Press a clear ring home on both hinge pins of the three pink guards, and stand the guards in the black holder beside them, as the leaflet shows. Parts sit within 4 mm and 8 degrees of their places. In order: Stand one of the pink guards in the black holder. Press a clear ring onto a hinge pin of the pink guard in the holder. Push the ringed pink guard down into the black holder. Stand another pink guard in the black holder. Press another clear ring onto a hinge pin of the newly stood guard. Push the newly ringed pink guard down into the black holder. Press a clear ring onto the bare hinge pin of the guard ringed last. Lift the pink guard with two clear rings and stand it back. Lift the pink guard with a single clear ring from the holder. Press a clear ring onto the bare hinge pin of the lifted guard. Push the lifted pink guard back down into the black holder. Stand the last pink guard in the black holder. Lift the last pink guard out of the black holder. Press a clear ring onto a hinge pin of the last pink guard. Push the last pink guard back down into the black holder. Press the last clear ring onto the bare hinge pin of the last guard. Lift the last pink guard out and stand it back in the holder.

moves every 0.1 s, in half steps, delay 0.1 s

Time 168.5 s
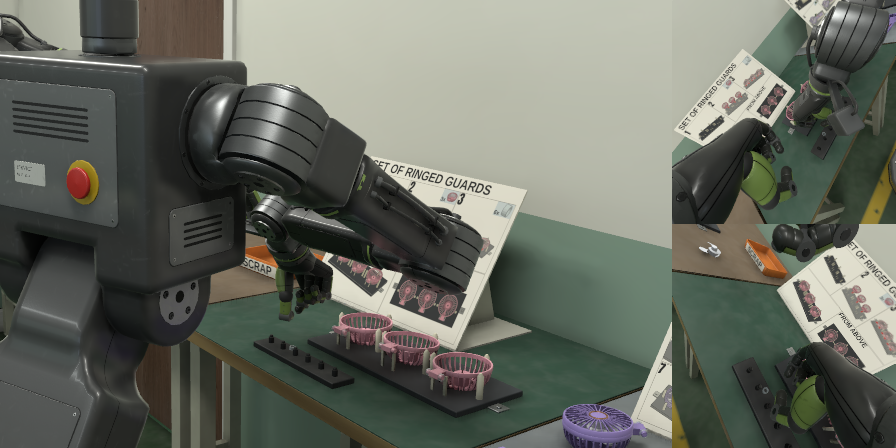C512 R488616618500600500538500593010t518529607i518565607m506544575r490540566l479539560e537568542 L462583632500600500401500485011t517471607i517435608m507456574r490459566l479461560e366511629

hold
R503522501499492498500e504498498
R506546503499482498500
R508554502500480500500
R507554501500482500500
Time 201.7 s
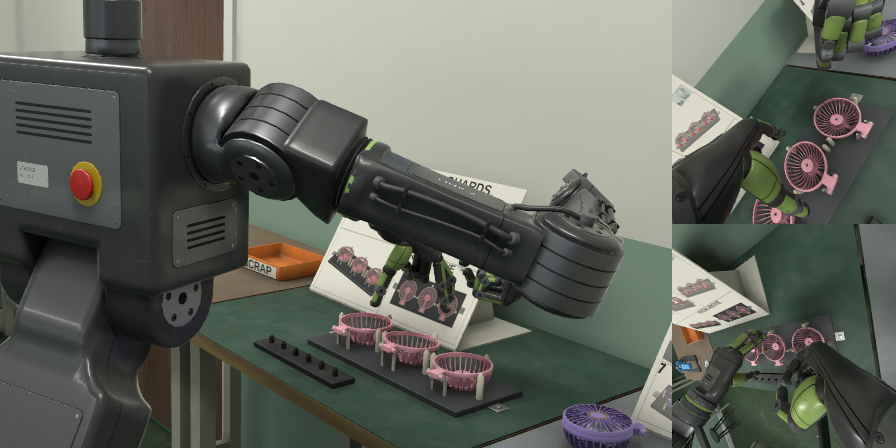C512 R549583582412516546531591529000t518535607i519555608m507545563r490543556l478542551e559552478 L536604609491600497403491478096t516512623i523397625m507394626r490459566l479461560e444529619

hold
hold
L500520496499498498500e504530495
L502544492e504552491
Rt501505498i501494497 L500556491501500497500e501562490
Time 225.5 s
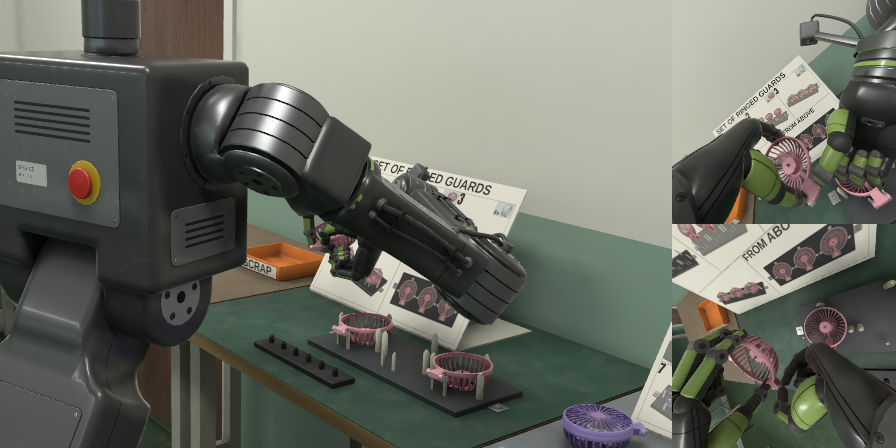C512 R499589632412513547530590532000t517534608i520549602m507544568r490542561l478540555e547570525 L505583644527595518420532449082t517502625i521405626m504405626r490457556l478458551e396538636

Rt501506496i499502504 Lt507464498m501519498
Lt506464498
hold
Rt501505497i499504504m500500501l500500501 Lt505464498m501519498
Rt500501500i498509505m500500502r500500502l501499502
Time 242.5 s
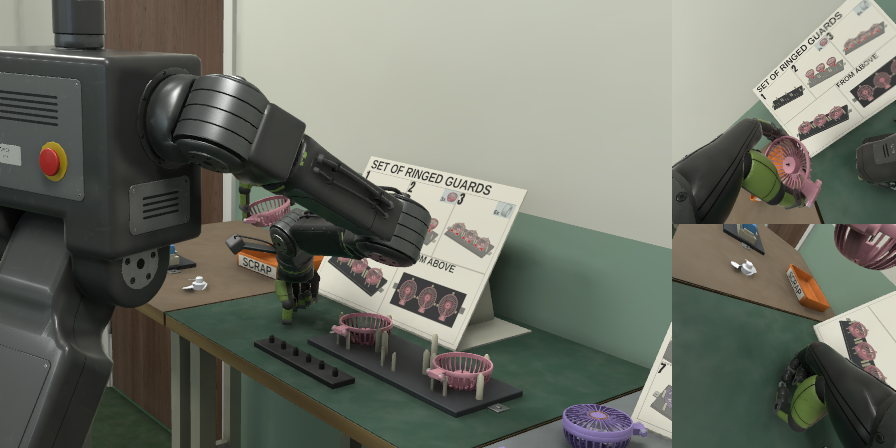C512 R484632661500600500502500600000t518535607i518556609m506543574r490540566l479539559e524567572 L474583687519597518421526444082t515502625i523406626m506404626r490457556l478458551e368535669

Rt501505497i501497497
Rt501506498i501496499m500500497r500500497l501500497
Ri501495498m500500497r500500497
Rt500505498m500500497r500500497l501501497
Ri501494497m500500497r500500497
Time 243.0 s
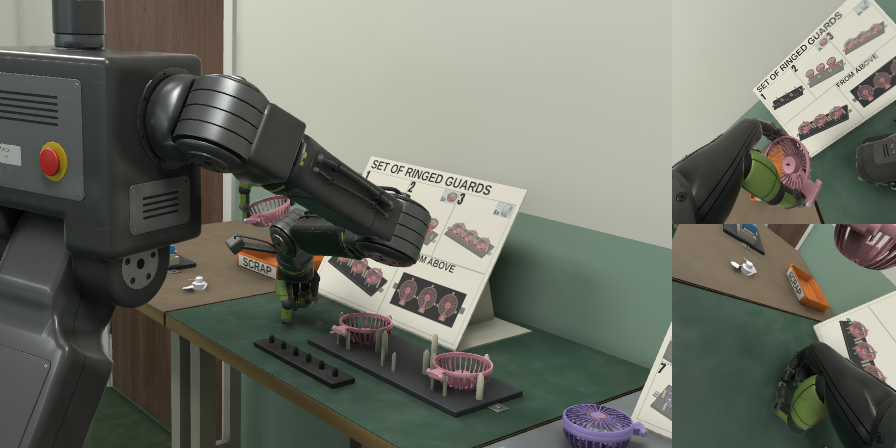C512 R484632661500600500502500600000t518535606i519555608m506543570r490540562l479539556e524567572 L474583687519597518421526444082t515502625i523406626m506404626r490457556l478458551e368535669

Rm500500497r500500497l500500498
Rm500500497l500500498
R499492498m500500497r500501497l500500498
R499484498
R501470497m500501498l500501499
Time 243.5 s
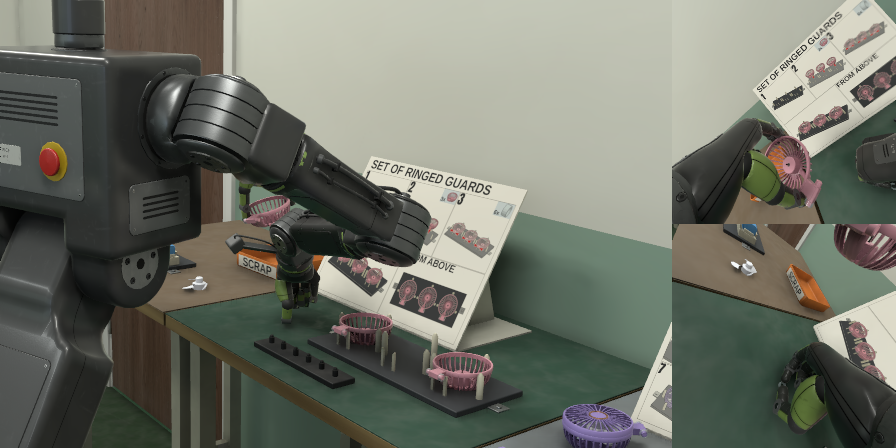C512 R484632661500600500502500600000t518535606i519555608m507544565r491540558l479540553e524567572 L474583687519597518421526444082t515502625i523406626m506404626r490457556l478458551e368535669

R501460497
R504450498498506508500r499501499l500501499
R508442498493516517500
R514440497490526528500 L509498491
R518446495486538542500 L526498481500498500500
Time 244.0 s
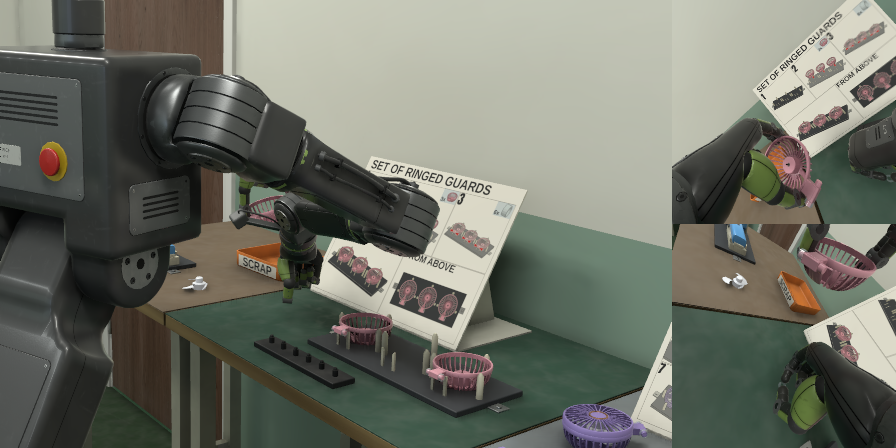C512 R484621661494600498507502600000t518535606i519555608m506545563r490542557l479541551e527563572 L474583687519597518421526444082t515502625i523406626m506404626r490457556l478458551e368535669

R522454495484544550500m500501499r500502499l500501500 L545500469501498502500
R526456493480546552500e515490485 L556500461503496501500
R524456494481548553500e513492486 L554500462503496501500
R524456494483548552500 L544498467
R520460491482548551500 L525498480
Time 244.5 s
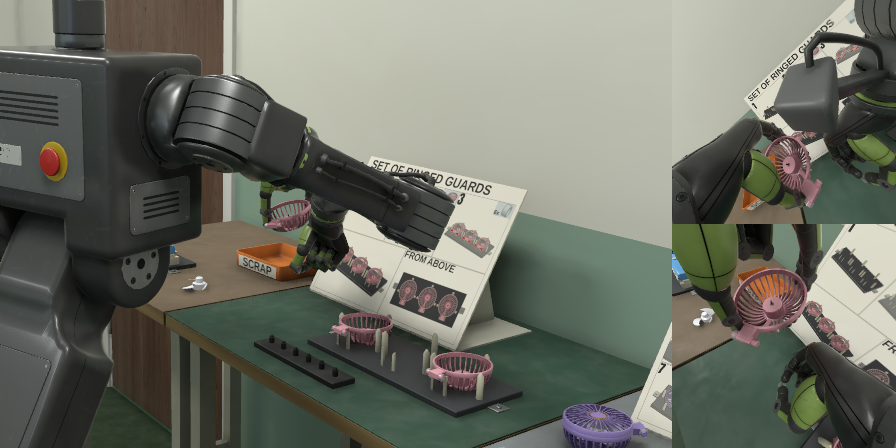C512 R489608660450586495540528587000t518535606i519555608m506545563r490543556l478542551e531560568 L485583679518597519423526442082t515502625i523406626m506404626r490457556l478458551e381537669

R519460490480548552500 L509498491
R518458490481546553500
R518460490483546552500
R516460491482548551500 L499498498
R515462490482546551500
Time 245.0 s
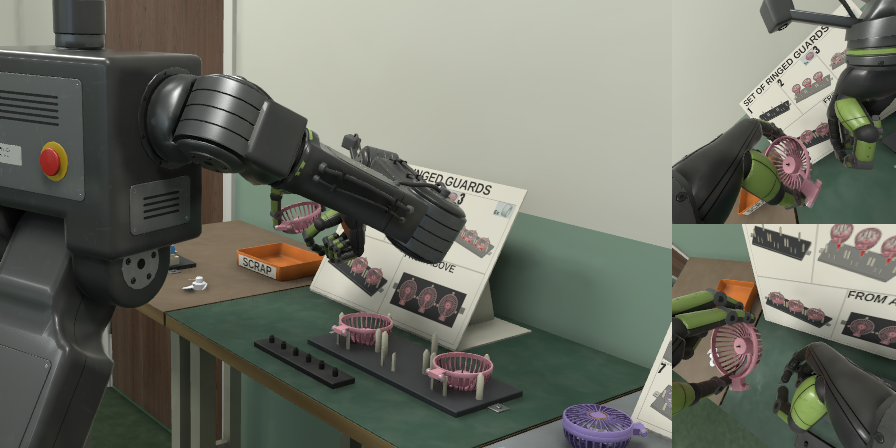C512 R493596659416552514550564558000t518535606i519555608m506546562r490543556l478542551e534562560 L488583677517597519423525442082t515502625i523406626m506404626r490457556l478458551e385537669

R503466494483542548500
R488476502486538542500
R470488512489528531500e494512501
R459500517494518522500e489510513
R463502515495510512500e488510516
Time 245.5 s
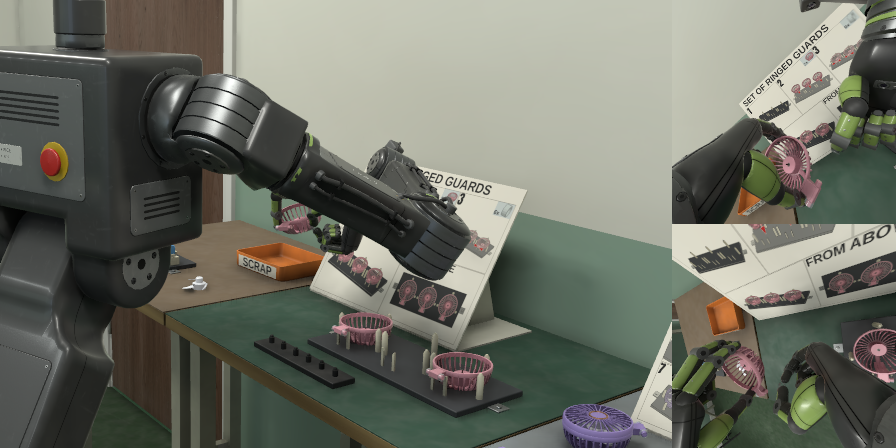C512 R492588660411521541535589531000t518535606i519555608m506546562r490543556l478542551e534565555 L489583677517597519423525442082t515502625i523406626m506404626r490457556l478458551e385537669

hold
R496500500500502500500
Li499515502
R498498496
hold
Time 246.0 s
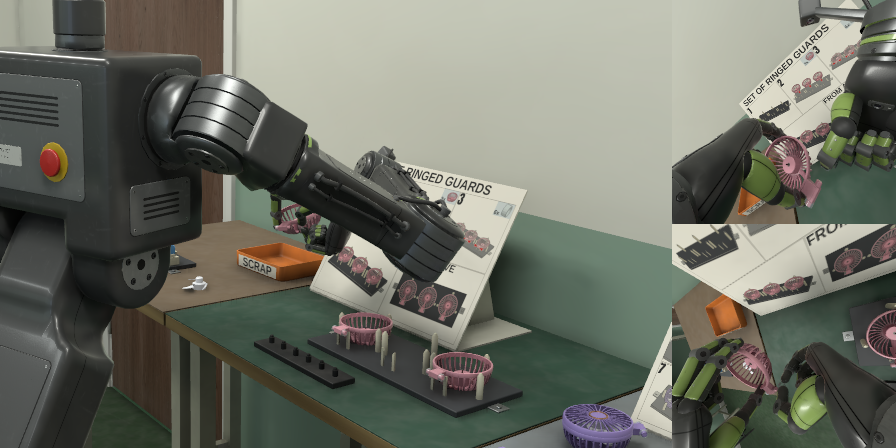C512 R488588662413517546531591527000t518535606i519555608m506546562r490543556l478542551e532567557 L489583677517597519423525442082t515502625i523406626m506404626r490457556l478458551e385537669

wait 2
R497498499 L497498499
hold
R497498499
R497498499
hold
R497498499
R492500502502500504500 Lt502467499m499520499
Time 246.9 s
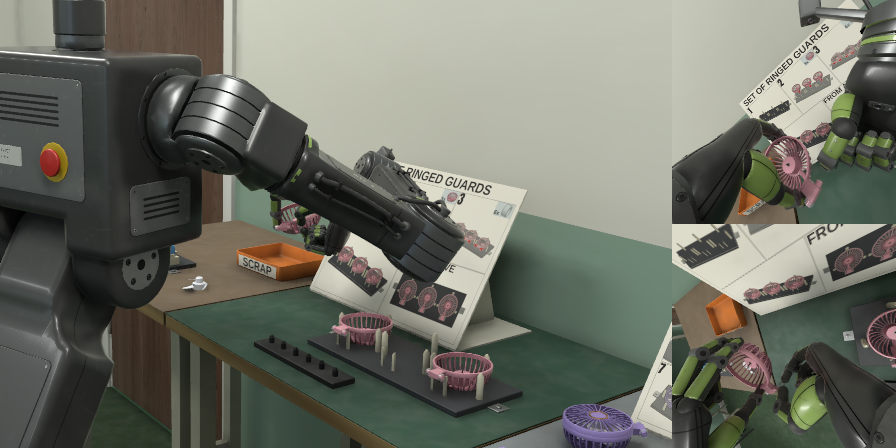C512 R487588662412517545531591527000t518535606i519555608m506546562r490543556l478542551e532567557 L488583677517597519423525442082t515502625i523405627m507404626r490457556l478458551e385538669

R487502505505500504500
R484502504505500504500
R488502502502500504500
R494500501t501505498
hold
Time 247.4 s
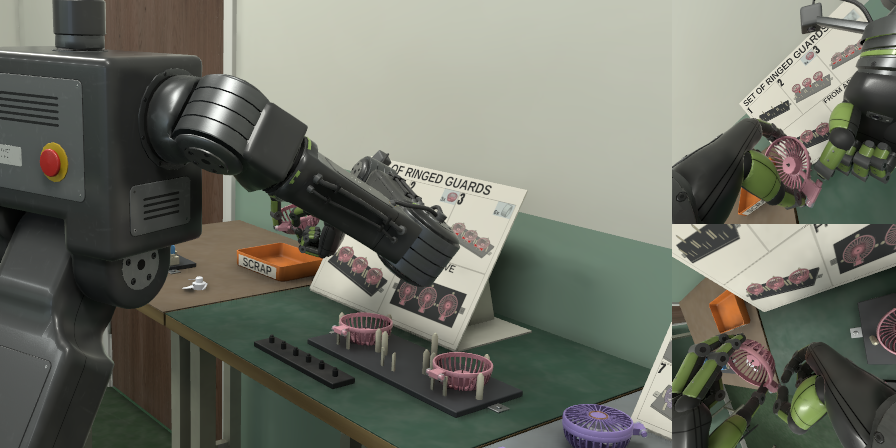C512 R485589664412513546528591529000t518535606i519555608m506546562r490543556l478542551e531569558 L488583677517597519423525442082t515502625i523405627m506405626r490457556l478458551e385538669

hold
hold
R497498499501500502500
R497498499501498502500
R495498498501498502500
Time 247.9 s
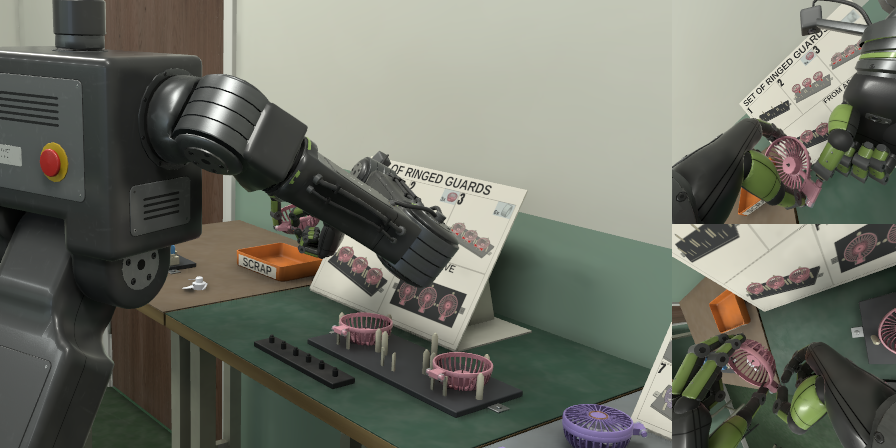C512 R484589664412512546528591530001t518535606i519555608m506546562r490543556l478542551e531569558 L488583677517597519423525442082t515502625i523405627m506405626r490457556l478458551e385538669

R494498501 Lt500467499m501520498
R494498501
R494498501
R494498501
hold
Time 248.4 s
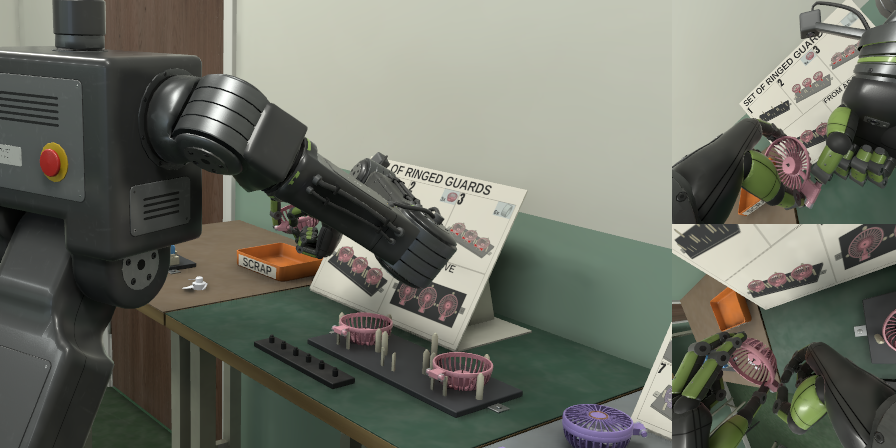C512 R483589664411511545527592530001t518535606i519555608m506546562r490543556l478542551e530570558 L488583677517597519423526442082t514502625i523406627m506405626r490457556l478458551e385538669

hold
hold
R497498499512498493500
R497498499519498490500
R496498497504500498500 L498498496t504466500i498515501
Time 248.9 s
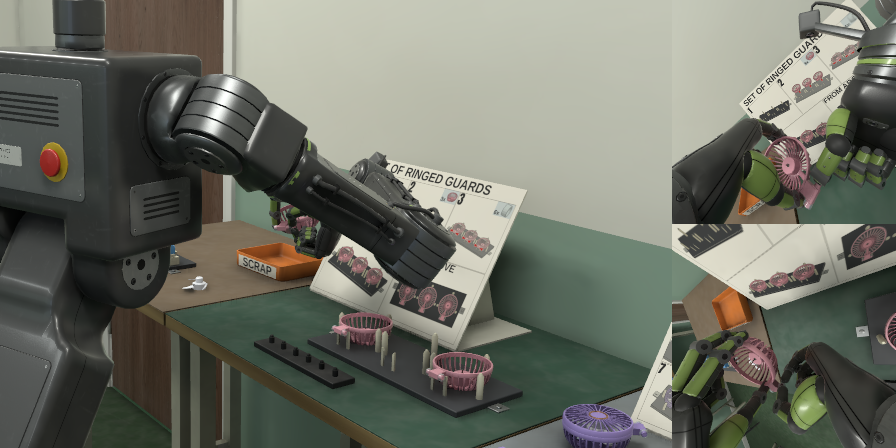C512 R483589665411511545527591531001t518535606i519555608m506546562r490543556l478542551e530570558 L488583677517597519423525442082t513502625i524406627m507405626r490457556l478458551e385537669

R498496496484502509500
R497496499474504514500
R497496499475504513500
R497498499495500503500
R499498498514498492500
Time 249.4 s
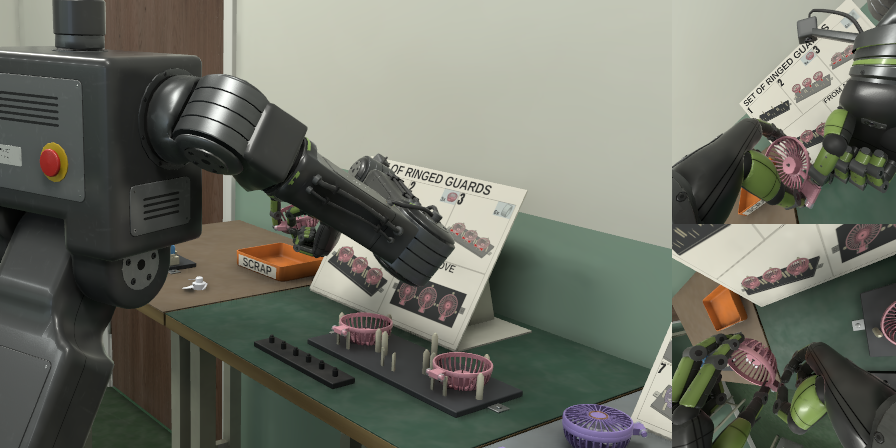C512 R483589664412511545523595523001t518535606i519555608m506546562r490543556l478542551e530569560 L488583677517597519423525442082t515502625i523406627m506405626r490457556l478458551e385538669

R499498498516498491500
hold
hold
R495498503500504500500t502507497
R488500504500506500500t502509496i501492495
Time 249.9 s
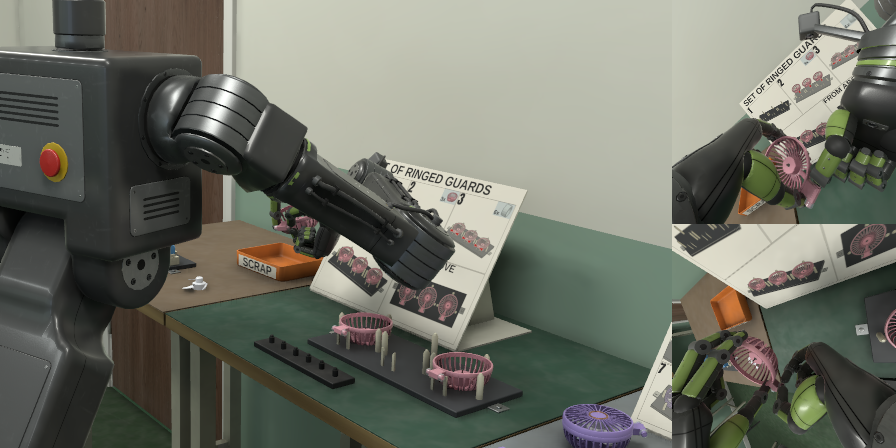C512 R483589664411511545527592530001t518535606i519555608m506546562r490543556l478542551e530570559 L488583677517597519423525442082t515502625i523406627m506405626r490457556l478458551e385538669

R484500504501506502500
R482498505501506502500
R482498505504506498500 Lt508466500i499514501
R482500505507504496500 L502496495500498500500
R482500505512500493500 Lt513466500i498513501
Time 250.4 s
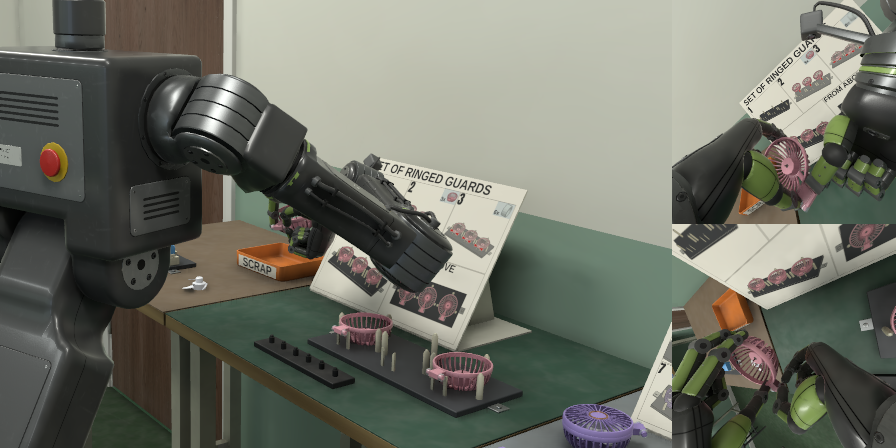C512 R480590666414510551528591530001t518535606i519555608m506546562r490543556l478542551e529571558 L488584678517597519422525442081t508502624i523407627m507405626r490457556l478458551e384537669

R482500505518498490500
R482500505514498492500 Lt516466500m499520499
R482498505e496498509 Lt518465500
R481496503489500506500
R481496503476502515500 Lt520464500m499519498
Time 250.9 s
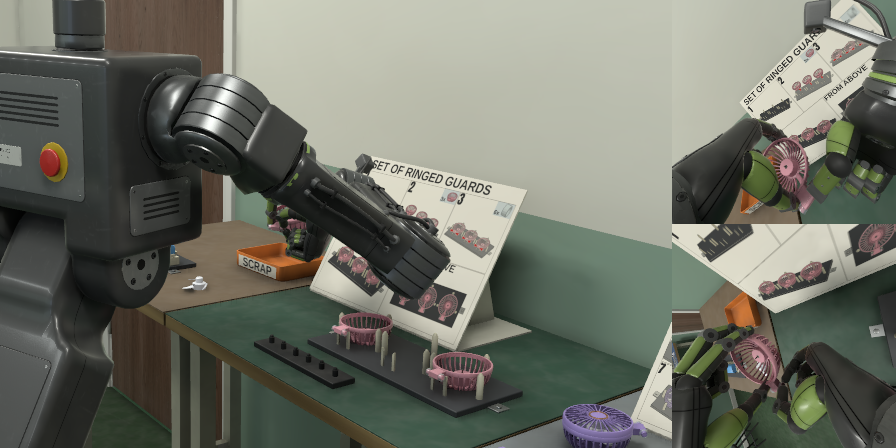C512 R479590667415510552534586538001t518535605i519555608m506546562r490543556l478542551e528573557 L487584678516597520422525442081t505503624i523408627m506405626r490457556l478458551e384537669

R481496503469502519500
R483496502473502517500 Lt522464500i497511501
R483496502492498507500
R485498501512496493500
R485498501514496492500 Lt523463500m500518499
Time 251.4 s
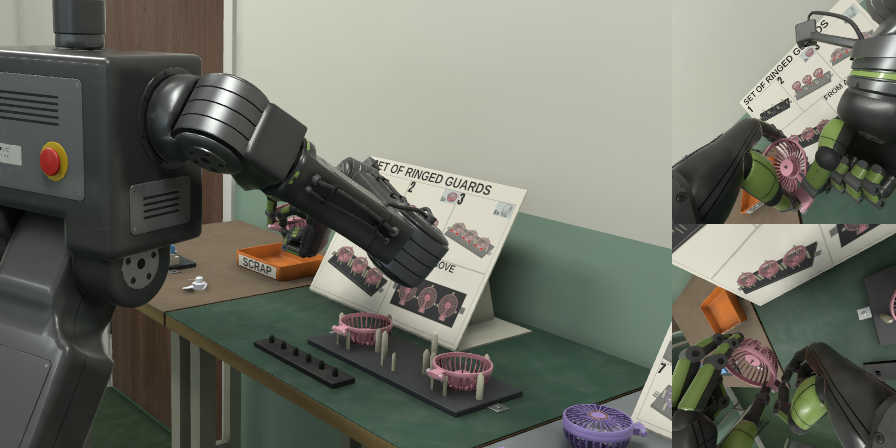C512 R479590667415510552524595520000t518535605i519556608m506546562r490543556l478542551e528570561 L487584678516597520422525443081t506503624i522408627m505406626r490457556l478458551e384537669

hold
R484496504502498499500
hold
Rt502507498 Lt523463499m499518498
R485496501 L508494489
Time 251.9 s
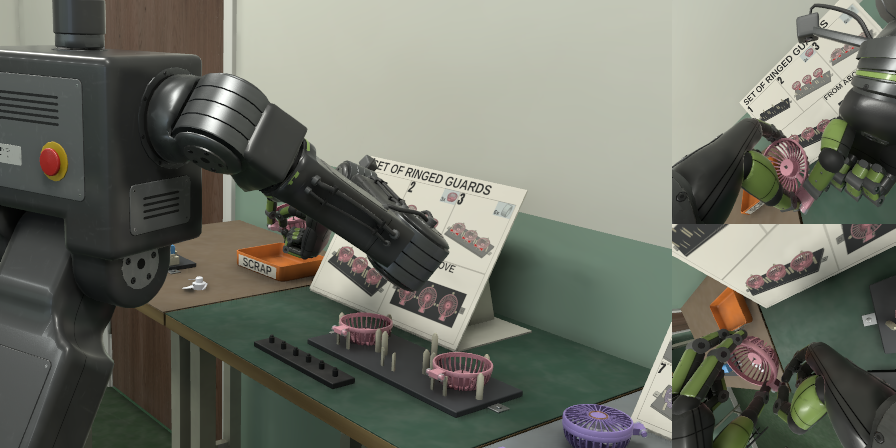C512 R479590667415510552528592527000t518535605i519556608m506546562r490543556l478542551e528571560 L487584678516597520422525443081t507503624i521407627m505406626r490457556l478458551e384537669

R488496499
R494496497 Lt524462499i498512501
R497496495
R499494494
R501494493
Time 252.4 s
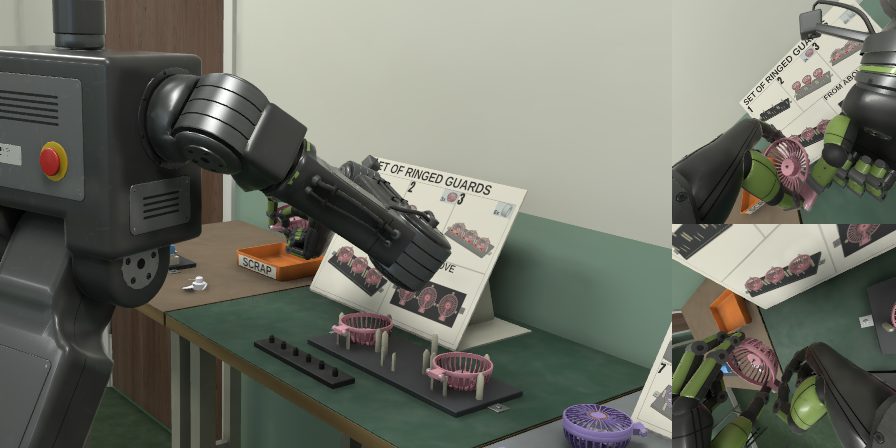C512 R480590666415510552528592527000t518535605i519556608m506546562r490543556l478542551e529571559 L487584678516597520422525443082t513503625i520407627m503406626r490457556l478458551e384537669

R501496493
R501496493 Lt513463499m501516499
R501496493
R500496496 Lt507464499i500514501
R498498496 Lt504465499
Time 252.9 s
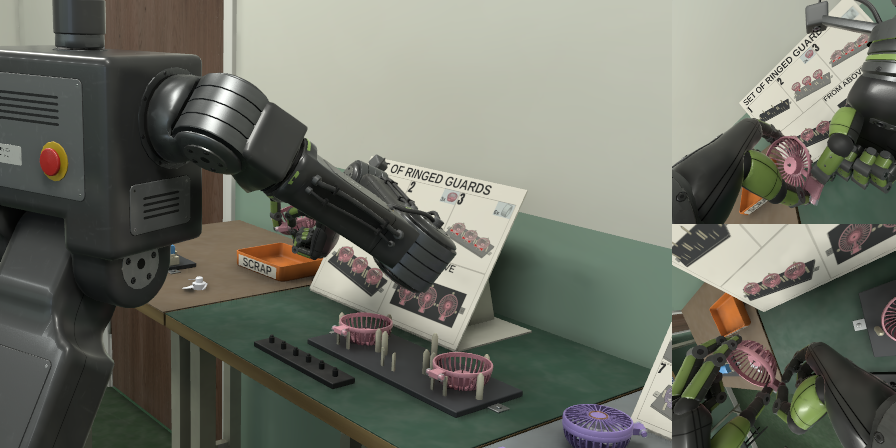C512 R483589664415510552527592527000t518535605i519555608m506546562r490543556l478542551e530570557 L488584678516597520422525442081t523502625i519405627m503406626r490457556l478458551e384537669

R496498497 Lt501465499m502517499
R496498497 Lt500465499m502517498
Lt499465499i501515501
R496498497 Lt498465499m501518498
Lt497465499m501518498
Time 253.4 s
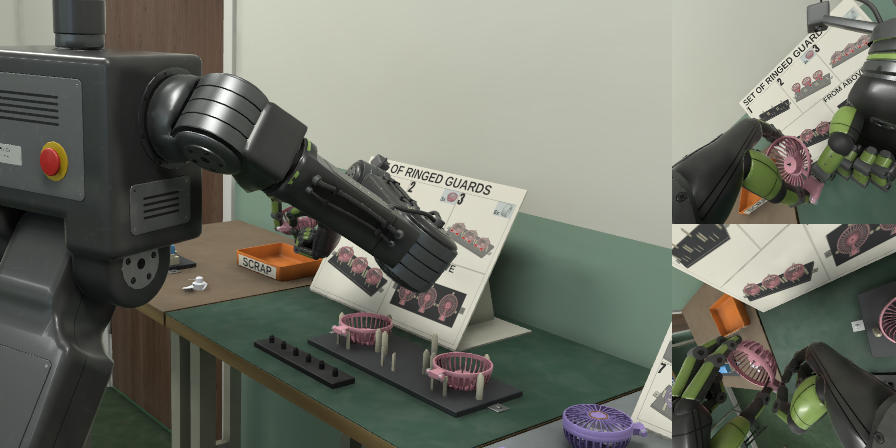C512 R484589664415510551527592527000t519535606i519555608m506546562r490543556l478542551e530570556 L488584677517597519423525442081t522501625i520405626m504406626r490457556l478458551e385537669

hold
R498498496t501506498i501493496 Lt497465499
R503498494t500502499i500498499 Lt496465498i500515501m501519498
R510498490t500499500i500501500
R519496485t500496501i500504500 Lt495465498
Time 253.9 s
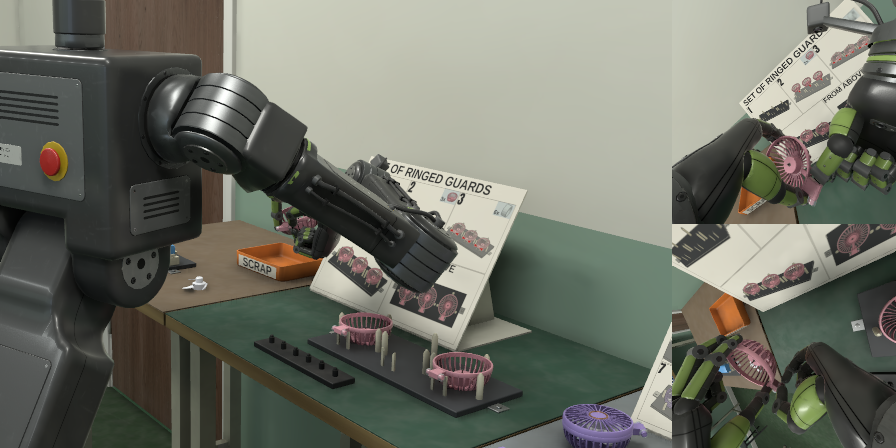C512 R484589664415510551527592527001t519535607i519555608m506545562r490543556l478542551e530570556 L488583677517597519423525441081t519501625i521405626m505405626r490457556l478458551e385537669

R525494484t499493500i499510500m500500502r500499501l500499501
R533492477t499495500i499510500m500498506r500499502l500500503
R540492474m500498507r500498506l500499504
R528494480m500498508r500499504l501498506
Rm500500506r500498506
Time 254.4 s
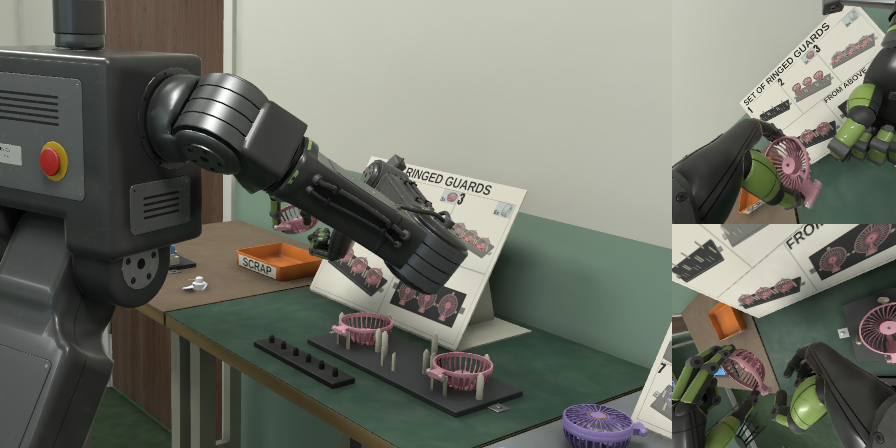C512 R492588659415510551527592527010t518529606i518565608m506544568r490542558l478541554e533569550 L488583677517597519423525441081t514502625i522406626m505405626r490457556l478458551e385537669

Rr500499505l500500502
Rl500500502
Rm500500501
Rr500500501l501499502
B498497500
